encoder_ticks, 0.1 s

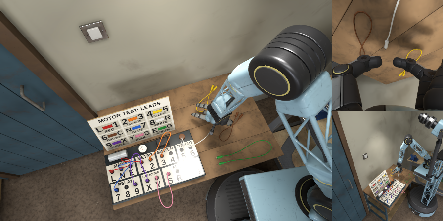R joints -40 40 -7 132 -75 12 54, 508 211 104, 23 -17 -96, 58 82 -1, 22, tips 0 -24 158, 30 125 157, 0 22 160, -30 124 157. Torso joints 522. Camera 108 483 1172, 42 0 -91, -14 -99 -6
1593,2503,1972,3546,1197,2185,2664,22,0,-24,158,30,125,157,0,22,160,-30,124,157,522

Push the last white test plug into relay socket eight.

1552,2519,1918,3547,1162,2144,2725,22,0,-24,158,30,125,157,0,22,160,-30,124,157,522
